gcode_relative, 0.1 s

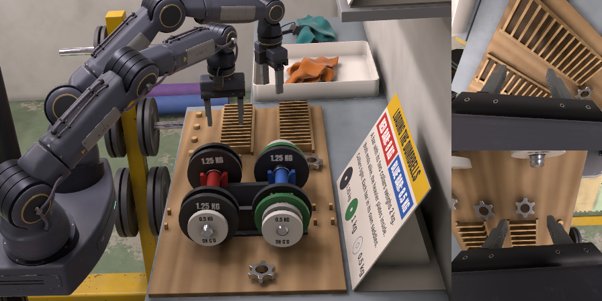R 449 256 991, 0 -1 -100, -100 -5 0, 69. L 569 503 972, 0 0 -100, 50 -87 0, 69. Base. Camera 607 -1432 1853, -8 87 -49, 100 6 -7

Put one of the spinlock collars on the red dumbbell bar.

T1 G91 G1 X0.0 Y1.0 Z-20.7
